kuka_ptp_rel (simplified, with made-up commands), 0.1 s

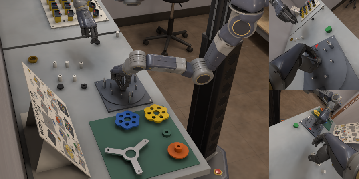R joints 91 58 -69 82 93 -106 -90, 340 -432 134, 0 0 -100, 17 99 0, 42, tips 15 18 125, 24 75 126, 6 76 126, -10 40 66, -21 40 59. L joints -59 28 32 81 21 -88 -67, 374 -141 43, 3 -3 -100, 12 99 -3, 21, tips 16 -28 124, 24 -64 126, 6 -64 124, -10 -43 56, -22 -41 51. Torso joints 660. Base. Camera 1252 922 1125, -52 -58 -63, -76 64 4

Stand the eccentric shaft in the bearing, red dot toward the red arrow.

R: GRIP(42.1)
L: PTP_REL {A1 0.01, A2 -0.20, A3 0.00, A4 -0.24, A5 0.11, A6 0.36, A7 -0.17}
L: GRIP(6.2)
